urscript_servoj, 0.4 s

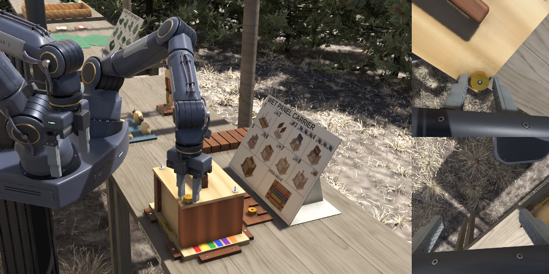R joints -15 -17 -28 115 -28 76 -7, 269 -372 1141, 0 0 -100, 0 100 0, 110. L joints -26 68 26 70 -43 66 -43, 466 -146 960, 0 -1 -100, 95 -31 0, 35. Torso joints 592. Base. Camera 800 -1221 1629, -24 88 -41, 96 27 2
servoj([-0.2572, -0.2895, -0.4923, 2.0154, -0.4927, 1.3309, -0.1161]) # right
rq_move(0) # right
servoj([-0.4507, 1.1889, 0.4482, 1.2234, -0.7574, 1.1498, -0.7547]) # left
rq_move(174) # left
set_torso([0.592])
set_base([0.000, 0.000, 0.0000])

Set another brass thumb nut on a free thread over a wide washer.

servoj([-0.2576, -0.2893, -0.4912, 2.0154, -0.4927, 1.3312, -0.1146]) # right
servoj([-0.3972, 1.0465, 0.4874, 1.2669, -0.7196, 1.2439, -0.8672]) # left
set_base([0.000, 0.000, -0.0003])
